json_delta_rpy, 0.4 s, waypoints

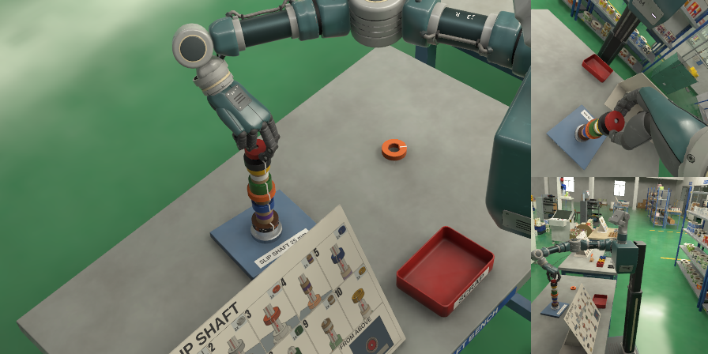R 559 36 264, 0 1 -100, -99 17 0, 34, tips 13 22 124, 24 71 125, 6 71 125, -11 43 56, -22 42 51. Base. Camera -86 976 1396, 38 -57 -73, -87 -48 -8

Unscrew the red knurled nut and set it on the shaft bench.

{"arm": {"position": {"x": -1.4, "y": -1.5, "z": 1.0}, "rotation": {"roll": -0.9, "pitch": 0.0, "yaw": 11.6}, "grip": 0.40, "thumb": {"thumb_x": -0.7, "thumb_y": -2.2, "thumb_z": -0.5}, "index": {"index_x": 0.1, "index_y": 2.3, "index_z": 0.1}, "middle": {"middle_x": -0.1, "middle_y": 3.4, "middle_z": 0.2}, "ring": {"ring_x": -0.2, "ring_y": 0.3, "ring_z": -0.3}, "little": {"little_x": 0.8, "little_y": -0.9, "little_z": 0.8}}}
